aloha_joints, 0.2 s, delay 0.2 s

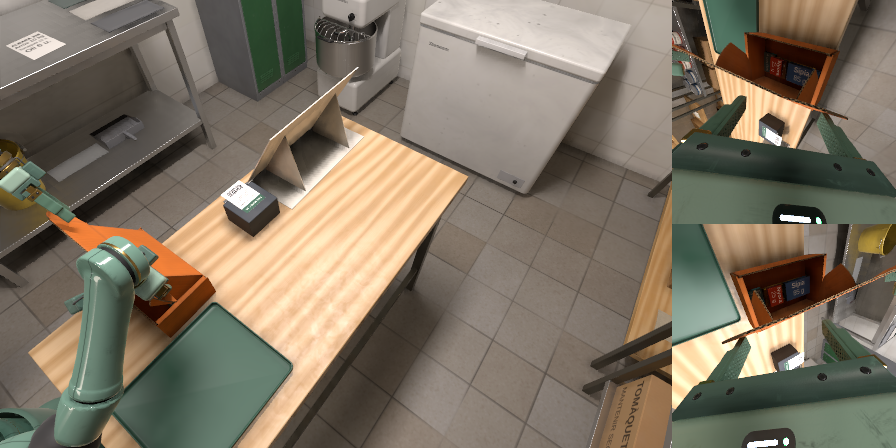R joints 111 30 -45 64 151 -143 85, 633 -199 267, 9 51 -85, -23 84 48, 101. L joints 142 32 -98 89 145 -82 87, 585 61 270, 25 -47 -84, -5 87 -50, 100. Torso joints 165. Base. Camera 657 -716 911, 42 41 -81, 71 -71 0
[2.478, 0.554, -1.709, 1.546, 2.525, -1.424, 1.527, 0.91, 1.932, 0.524, -0.779, 1.118, 2.635, -2.499, 1.490, 0.91, 0.165, 0.000, 0.000, 0.000]

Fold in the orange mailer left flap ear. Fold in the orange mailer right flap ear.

[2.454, 0.635, -1.738, 1.811, 2.380, -1.276, 1.637, 0.91, 1.749, 0.682, -0.742, 1.449, 2.626, -2.372, 1.517, 0.91, 0.165, 0.000, 0.000, 0.000]
